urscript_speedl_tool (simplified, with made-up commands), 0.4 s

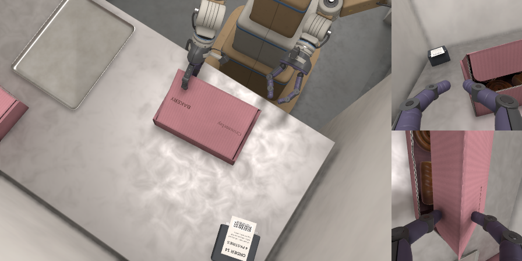R -25 1213 421, -25 84 -48, -41 -54 -74, 41, tips 0 -30 145, 0 28 146. L 232 1205 368, -50 25 -83, -81 20 55, 17, tips 0 17 146, 0 -17 147. Base. Camera 1360, -1 98 22, 100 1 0

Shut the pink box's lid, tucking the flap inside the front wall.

right: speedl(in_tool([0.000, -0.050, 0.042, -0.28, 0.02, -0.04]), a=5)
right: rq_move(188)
right: set_thumb([0.000, -0.007, 0.003])
right: set_index([0.000, 0.006, 0.002])
left: speedl(in_tool([0.000, 0.000, -0.001, 0.00, 0.00, 0.00]), a=5)
left: rq_move(219)
left: set_thumb([0.000, 0.000, 0.000])
left: set_index([0.000, 0.000, 0.000])
set_base([0.000, 0.000, 0.000])
